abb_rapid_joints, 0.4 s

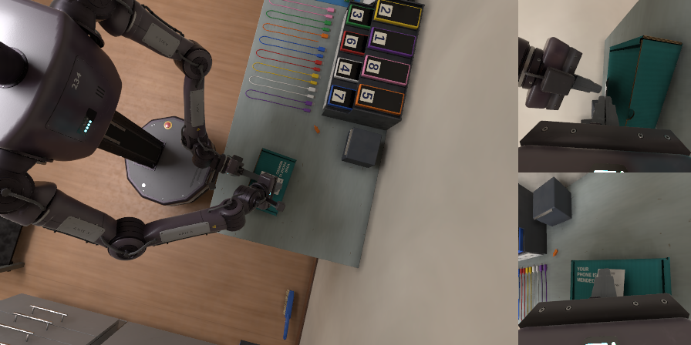R joints 44 14 -56 60 -42 -29 94, 626 12 102, 39 39 -84, 8 -92 -39, 0. L joints 40 9 -116 62 68 -49 -30, 550 15 96, 97 -1 -23, -23 1 -97, 0. Torso joints 926. Base. Camera 597 -86 1246, -4 10 -99, 94 34 -1
T_ROB_R: MoveAbsJ [44.4,13.7,-56.2,59.7,-41.6,-29.5,93.6], vmax, fine, tool0;
T_ROB_R: g_MoveTo 0.0;
T_ROB_L: MoveAbsJ [39.6,9.5,-115.9,62.0,67.9,-49.2,-29.9], vmax, fine, tool0;
T_ROB_L: g_MoveTo 0.3;
Set_torso [926.4];
Set_base [0.0,0.0,0.0];

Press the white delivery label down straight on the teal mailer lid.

T_ROB_R: MoveAbsJ [44.0,11.4,-57.6,54.8,-38.0,-27.4,90.7], vmax, fine, tool0;
T_ROB_L: MoveAbsJ [38.0,8.2,-115.6,58.2,66.8,-47.6,-27.7], vmax, fine, tool0;
T_ROB_L: g_MoveTo 11.3;
Set_base [-0.1,0.0,0.0];
